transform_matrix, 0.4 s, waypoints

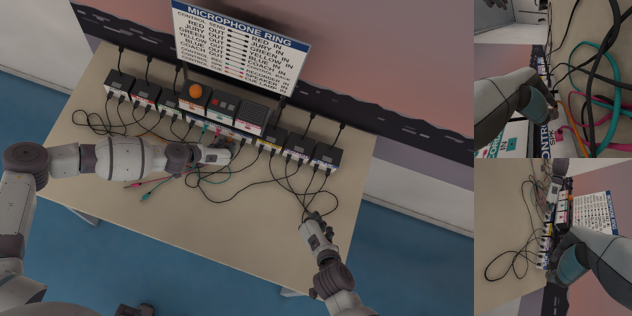R 561 -441 214, 62 -35 -70, 49 87 0, 11, tips 21 35 153, 23 80 155, 9 54 92. L 777 -49 45, 82 -8 -57, 2 99 -10, 0, tips 19 -44 153, 24 -71 156, 8 -56 78. Base. Camera 218 -181 1477, 34 5 -94, 34 -94 7
right matrix: -0.612 0.491 0.619 0.561 0.346 0.871 -0.349 -0.441 -0.711 0.000 -0.703 0.214; gripper: 0.011; thumb: 0.021 0.035 0.153; index: 0.023 0.080 0.155; middle: 0.009 0.054 0.092
left matrix: -0.574 0.022 0.819 0.777 -0.071 0.995 -0.076 -0.049 -0.816 -0.102 -0.569 0.045; gripper: 0.000; thumb: 0.019 -0.044 0.153; index: 0.024 -0.071 0.156; middle: 0.008 -0.056 0.078
base: 0.000 0.000 0.000

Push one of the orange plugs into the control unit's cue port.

right thumb: 0.021 0.036 0.153
left matrix: -0.571 -0.026 0.821 0.787 -0.099 0.994 -0.038 -0.049 -0.815 -0.103 -0.570 0.044; thumb: 0.022 -0.056 0.149; index: 0.026 -0.059 0.151; middle: 0.008 -0.056 0.079
